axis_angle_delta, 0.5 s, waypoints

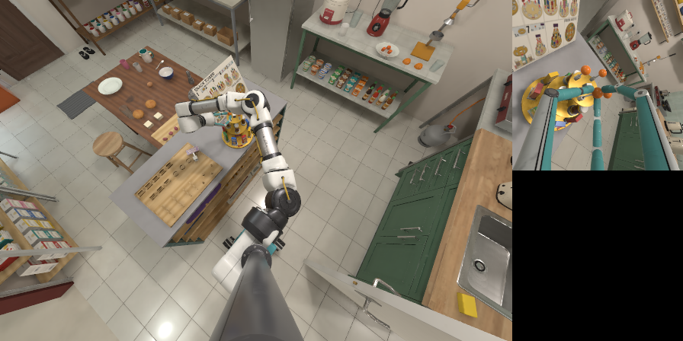R 597 -478 290, 0 -86 -51, -91 -21 36, 18, tips 0 -15 200, 12 8 199, -15 7 199. Base. Head -50 68. Camera 16 -52 1120, 24 -28 -93, -76 -65 0

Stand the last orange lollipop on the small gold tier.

position: 0.0 0.0 -0.5; rotation: -0.43 -0.76 0.49 0.1; gripper: 0.3; thumb: 0.0 0.8 -0.2; index: -0.8 -0.7 -0.4; middle: 1.2 -0.7 -0.4
base: 0.0 0.0 0.0
head: 0.1 0.0
